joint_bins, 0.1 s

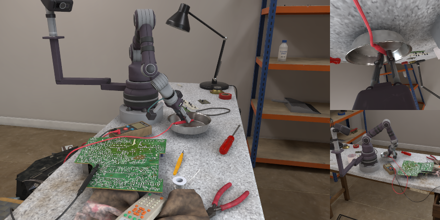R joints -23 49 1 119 -37 30 71, 87 181 804, -53 34 -77, -55 -84 0, 10. Camera 896 275 1112, -93 -19 -32, -20 98 0

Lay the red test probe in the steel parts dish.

128 128 128 128 128 128 128 63
